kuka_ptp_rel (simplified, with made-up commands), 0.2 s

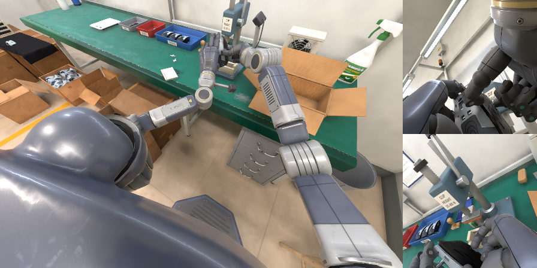R joints -23 74 -32 41 38 -38 80, 661 288 201, 5 95 -31, 99 -9 -14, 14, tips 17 27 105, 17 68 107, 6 44 64, -10 42 58, -22 41 52. L joints 57 54 -84 97 -56 -57 102, 647 314 186, 92 28 -26, -20 -22 -95, 96, tips 13 8 123, 21 -115 119, 3 -108 124, -13 -65 122, -28 -68 109. Torso joints 382. Camera 93 40 481, 46 30 -83, 54 -84 0

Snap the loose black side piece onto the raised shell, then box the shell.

R: PTP_REL {A1 -0.37, A2 -0.08, A3 -0.09, A4 -0.02, A5 -0.55, A6 0.15, A7 0.59}
R: GRIP(0.2)
L: GRIP(89.8)
L: SET_thumb({thumb_x 1.6, thumb_y 0.1, thumb_z 0.8})
L: SET_index({index_x 0.4, index_y -3.3, index_z 0.0})
